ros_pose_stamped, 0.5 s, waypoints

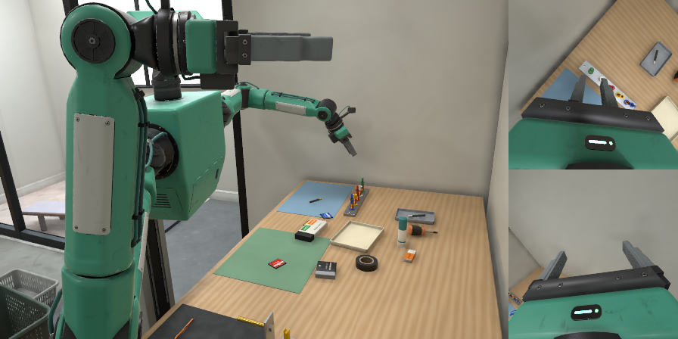R 484 -532 635, 96 27 -7, 27 -96 -5, 110. L 525 629 191, 49 17 -86, 33 -95 0, 29. Base. Camera 532 -966 641, -24 92 -31, 97 24 -6
right_pose: {position: {x: 0.4837, y: -0.5315, z: 0.6345}, orientation: {x: -0.728, y: -0.082, z: -0.672, w: 0.110}}
right_gripper: {position: 0.1100}
left_pose: {position: {x: 0.5246, y: 0.6291, z: 0.1914}, orientation: {x: -0.950, y: -0.160, z: -0.264, w: 0.043}}
left_gripper: {position: 0.0285}
base: {forward: 0.0000, left: 0.0000, turn_left: 0.000}

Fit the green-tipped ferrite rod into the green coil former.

finished: true
